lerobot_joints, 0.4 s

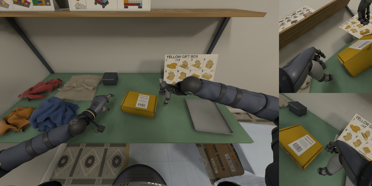R joints 77 54 -80 124 54 -70 72, 504 -143 143, -3 19 -98, 100 7 -2, 70, tips 15 4 124, 21 89 125, 4 90 125, -13 90 122, -27 91 108. L joints 12 64 -43 131 -27 -33 82, 499 180 115, 65 -26 -71, -66 27 -70, 44, tips 15 -6 125, 15 -87 125, 6 -44 74, -10 -40 66, -21 -39 60. Torso joints 660. Base. Head 0 46. Camera 131 0 574, 70 0 -72, 0 -100 0
{"right_j1.pos": 76.8, "right_j2.pos": 54.3, "right_j3.pos": -80.1, "right_j4.pos": 123.5, "right_j5.pos": 53.5, "right_j6.pos": -70.0, "right_j7.pos": 72.3, "right_grip.pos": 73, "right_thumb_x.pos": 15.1, "right_thumb_y.pos": 4.0, "right_thumb_z.pos": 124.2, "right_index_x.pos": 21.1, "right_index_y.pos": 89.4, "right_index_z.pos": 125.0, "right_middle_x.pos": 3.8, "right_middle_y.pos": 89.6, "right_middle_z.pos": 125.1, "right_ring_x.pos": -12.6, "right_ring_y.pos": 89.7, "right_ring_z.pos": 121.8, "right_little_x.pos": -27.2, "right_little_y.pos": 91.4, "right_little_z.pos": 108.3, "left_j1.pos": 12.0, "left_j2.pos": 63.8, "left_j3.pos": -42.9, "left_j4.pos": 130.9, "left_j5.pos": -27.2, "left_j6.pos": -33.2, "left_j7.pos": 82.4, "left_grip.pos": 46, "left_thumb_x.pos": 15.2, "left_thumb_y.pos": -6.3, "left_thumb_z.pos": 124.7, "left_index_x.pos": 15.1, "left_index_y.pos": -87.1, "left_index_z.pos": 125.3, "left_middle_x.pos": 6.4, "left_middle_y.pos": -43.8, "left_middle_z.pos": 74.2, "left_ring_x.pos": -9.7, "left_ring_y.pos": -40.1, "left_ring_z.pos": 66.3, "left_little_x.pos": -21.4, "left_little_y.pos": -39.1, "left_little_z.pos": 59.7, "t1.pos": 660.2, "forward.pos": 0.0, "left.pos": 0.0, "turn_left.pos": 0.0, "pan.pos": 0.1, "tilt.pos": 45.8}

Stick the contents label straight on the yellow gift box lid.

{"right_j1.pos": 74.7, "right_j2.pos": 65.6, "right_j3.pos": -78.2, "right_j4.pos": 122.6, "right_j5.pos": 58.2, "right_j6.pos": -56.3, "right_j7.pos": 57.1, "right_grip.pos": 73, "right_thumb_x.pos": 15.2, "right_thumb_y.pos": 4.1, "right_thumb_z.pos": 124.3, "right_index_x.pos": 21.1, "right_index_y.pos": 89.2, "right_index_z.pos": 125.0, "right_middle_x.pos": 3.7, "right_middle_y.pos": 89.5, "right_middle_z.pos": 125.1, "right_ring_x.pos": -12.5, "right_ring_y.pos": 90.1, "right_ring_z.pos": 121.7, "right_little_x.pos": -27.2, "right_little_y.pos": 91.5, "right_little_z.pos": 108.3, "left_j1.pos": 26.4, "left_j2.pos": 70.6, "left_j3.pos": -47.8, "left_j4.pos": 122.7, "left_j5.pos": -8.1, "left_j6.pos": -21.3, "left_j7.pos": 76.2, "left_grip.pos": 46, "left_thumb_x.pos": 15.2, "left_thumb_y.pos": -6.4, "left_thumb_z.pos": 124.7, "left_index_x.pos": 15.1, "left_index_y.pos": -87.7, "left_index_z.pos": 125.5, "left_middle_x.pos": 6.4, "left_middle_y.pos": -43.7, "left_middle_z.pos": 74.2, "left_ring_x.pos": -9.7, "left_ring_y.pos": -40.2, "left_ring_z.pos": 66.4, "left_little_x.pos": -21.2, "left_little_y.pos": -39.1, "left_little_z.pos": 59.8, "t1.pos": 660.1, "forward.pos": 0.0, "left.pos": 0.0, "turn_left.pos": 0.0, "pan.pos": 0.1, "tilt.pos": 45.8}
